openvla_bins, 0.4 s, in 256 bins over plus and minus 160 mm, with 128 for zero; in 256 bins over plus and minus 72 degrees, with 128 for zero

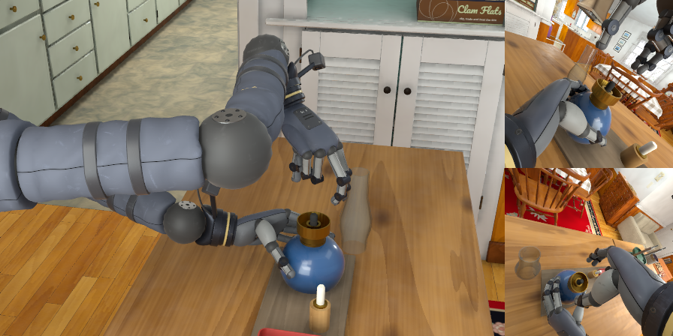R 106 27 1098, 1 88 47, 68 34 -65, 77, tips 15 0 124, 24 92 125, 6 92 125, -10 40 66, -22 39 59. L 99 143 1149, 76 56 -34, -63 47 -62, 96, tips 16 14 122, 22 -97 125, 4 -103 125, -12 -102 121, -28 -94 107. Base. Camera 719, 0 -89 -46

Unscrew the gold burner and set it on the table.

122 146 130 128 134 132 205 128 128 128 128 128 128 128 128 128 128 128 128 128 128 128 128 128 128 128 128 128 223 128 129 128 128 129 128 128 128 128 128 128 128 128 128 128 128 128 128
